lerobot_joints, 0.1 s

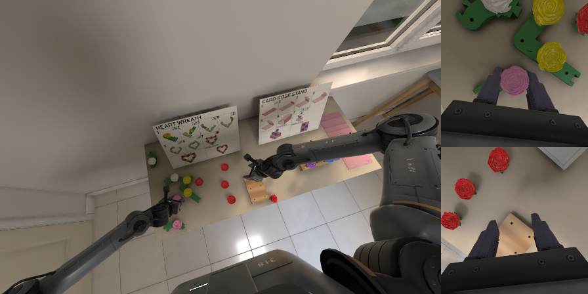R joints 73 55 -125 119 -28 -31 -93, 330 -206 108, 20 22 -95, 74 -67 0, 57. L joints 20 55 -77 110 -21 -46 -104, 308 201 33, 29 -14 -94, -44 -90 0, 44. Torso joints 585. Base. Camera 214 -16 892, 35 -10 -93, -28 -96 0
{"right_j1.pos": 72.7, "right_j2.pos": 55.1, "right_j3.pos": -124.8, "right_j4.pos": 119.2, "right_j5.pos": -28.5, "right_j6.pos": -31.4, "right_j7.pos": -93.1, "right_grip.pos": 60, "left_j1.pos": 20.5, "left_j2.pos": 54.9, "left_j3.pos": -77.3, "left_j4.pos": 110.5, "left_j5.pos": -21.2, "left_j6.pos": -46.2, "left_j7.pos": -104.3, "left_grip.pos": 47, "t1.pos": 584.7, "forward.pos": 0.0, "left.pos": 0.0, "turn_left.pos": 0.0}

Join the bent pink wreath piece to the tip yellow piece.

{"right_j1.pos": 72.7, "right_j2.pos": 55.1, "right_j3.pos": -124.8, "right_j4.pos": 119.2, "right_j5.pos": -28.4, "right_j6.pos": -31.4, "right_j7.pos": -93.0, "right_grip.pos": 60, "left_j1.pos": 20.7, "left_j2.pos": 55.4, "left_j3.pos": -76.9, "left_j4.pos": 111.7, "left_j5.pos": -22.4, "left_j6.pos": -46.7, "left_j7.pos": -103.4, "left_grip.pos": 36, "t1.pos": 584.8, "forward.pos": 0.0, "left.pos": -0.2, "turn_left.pos": 0.0}
